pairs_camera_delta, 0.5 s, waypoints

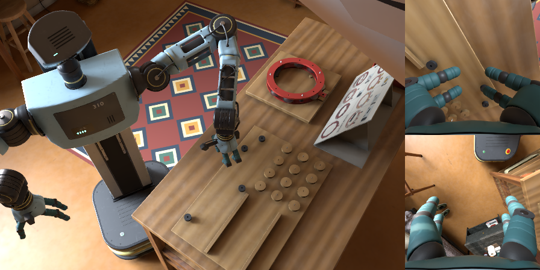R -473 256 1134, 7 58 81, 91 -36 18, 112, tips 19 -66 131, 19 66 131, -19 66 131, -19 -66 131. L 85 75 1373, 7 57 82, -39 -74 55, 35, tips 19 26 110, 19 -25 110, -19 -25 110, -19 25 109. Base. Camera 1248, -7 -58 -81

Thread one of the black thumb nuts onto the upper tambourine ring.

R: position x=+0 y=+0 z=+0 rotation rx=+0.1 ry=+0.0 rz=+0.0 thumb thumb_x=+0 thumb_y=+0 thumb_z=+0 ring ring_x=+0 ring_y=+0 ring_z=+0 | L: position x=-112 y=+142 z=-73 rotation rx=-3.5 ry=-18.7 rz=-27.5 grip=-1 thumb thumb_x=+0 thumb_y=+1 thumb_z=-1 index index_x=+0 index_y=+0 index_z=+0 middle middle_x=+0 middle_y=-1 middle_z=+0 | base forward=+0 left=+0 turn_left=+0.0
